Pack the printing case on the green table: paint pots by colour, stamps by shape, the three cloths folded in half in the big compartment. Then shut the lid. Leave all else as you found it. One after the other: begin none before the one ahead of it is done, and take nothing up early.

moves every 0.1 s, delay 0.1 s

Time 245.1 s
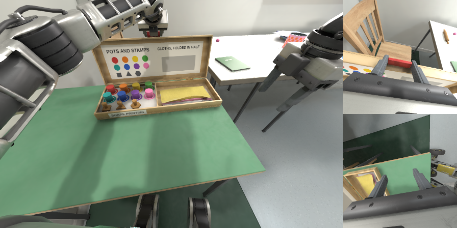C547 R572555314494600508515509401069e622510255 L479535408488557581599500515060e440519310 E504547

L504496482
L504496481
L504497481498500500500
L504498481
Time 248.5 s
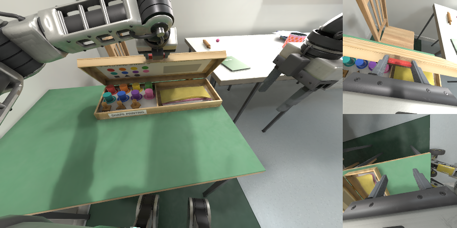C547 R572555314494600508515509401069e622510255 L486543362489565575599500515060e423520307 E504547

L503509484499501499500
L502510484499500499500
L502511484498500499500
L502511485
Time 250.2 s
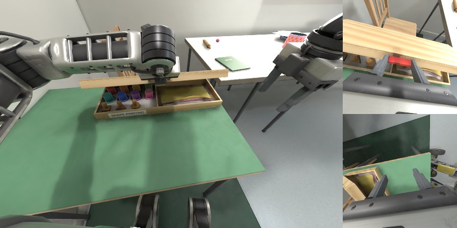C547 R572555314494600508515509401069e621510255 L488557348489567573599500514060e422527307 E504547

L501511492498500500500
L501512491e499501500
L501513491e500498500
L501513492e500495500
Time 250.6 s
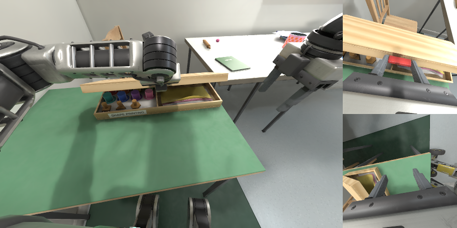C547 R572555314494600508515509401069e621510255 L489561345489568572599500515060e423527308 E504547

L501514492498500499500e501498500
L501515492e500503500
L501515492
L501515493
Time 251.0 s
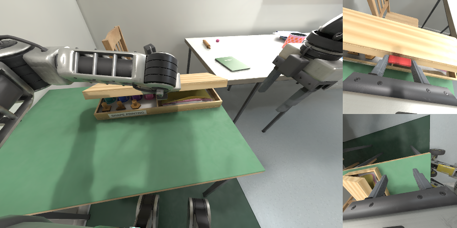C547 R572555314494600508515509401069e621511255 L489567342489569572599500515060e423528308 E504547

L501515493498500499500
L501515494
L501513495
L501511495
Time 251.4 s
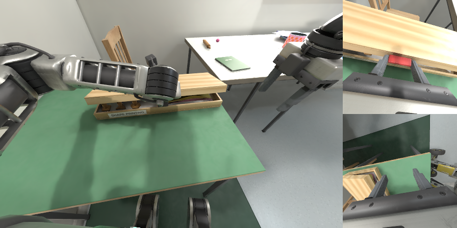C547 R572555314494599508515509401069e621510255 L489573340490570571599500515060e423531308 E504547

L500509496
L500506497
L500503498
L500502498
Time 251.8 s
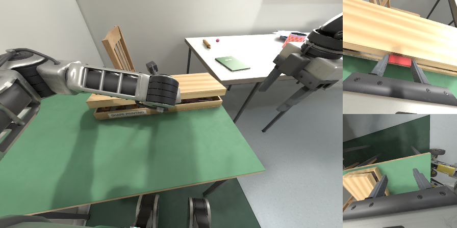C547 R572555314494600508515509401069e621510255 L489576340490570571599500514060e424533308 E504547

hold
hold
hold
L500501498498500500500
hold
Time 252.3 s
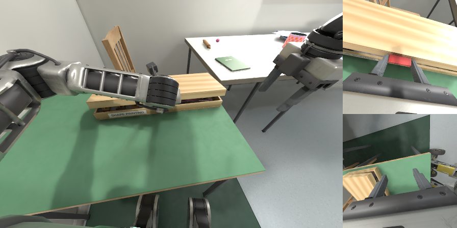C547 R572555314494600508515509401069e621510255 L490577340490570571599500514060e424533308 E504547

L500502498
L500503498
L500504498
L500504498
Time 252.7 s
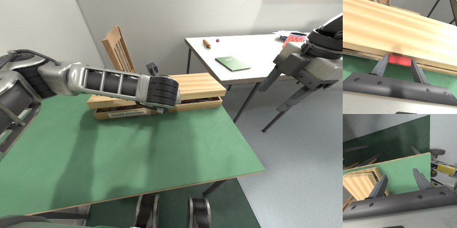C547 R572555314494600508515509401069e621510255 L490577339490570570599500514060e424533308 E504547

L500505498
L500505498
L500505498498500500500
L500504498
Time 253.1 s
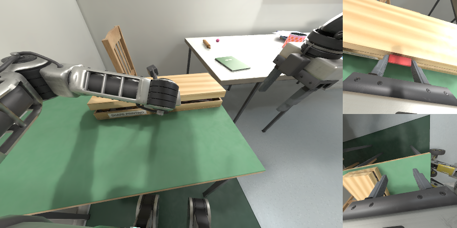C547 R572555314494599508515509401069e621510255 L490579339490570570599500514060e424534308 E504547

L500504499
L500504499
L500505498
L500505498
